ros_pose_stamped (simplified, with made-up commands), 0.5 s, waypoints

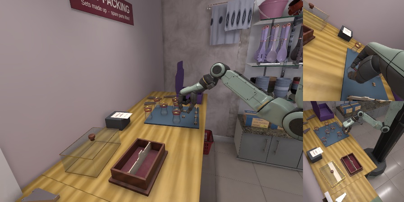R 497 -141 126, 14 3 -99, 99 -8 14, 5, tips 19 39 149, 21 73 150, 8 53 89, -13 48 79. Camera 309 581 441, 45 -83 -33, -88 -46 -6
pose: {position: {x: 0.4966, y: -0.1411, z: 0.1260}, orientation: {x: 0.732, y: 0.678, z: 0.061, w: 0.039}}
gripper: {position: 0.0046}
thumb: {thumb_x: 0.0193, thumb_y: 0.0393, thumb_z: 0.1488}
index: {index_x: 0.0214, index_y: 0.0734, index_z: 0.1504}
middle: {middle_x: 0.0080, middle_y: 0.0527, middle_z: 0.0892}
ring: {ring_x: -0.0133, ring_y: 0.0484, ring_z: 0.0792}

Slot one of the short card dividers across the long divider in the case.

pose: {position: {x: 0.4582, y: -0.2690, z: 0.1194}, orientation: {x: 0.723, y: 0.687, z: 0.053, w: 0.044}}
gripper: {position: 0.0044}
thumb: {thumb_x: 0.0192, thumb_y: 0.0394, thumb_z: 0.1488}
index: {index_x: 0.0213, index_y: 0.0733, index_z: 0.1504}
middle: {middle_x: 0.0079, middle_y: 0.0527, middle_z: 0.0893}
ring: {ring_x: -0.0133, ring_y: 0.0489, ring_z: 0.0792}
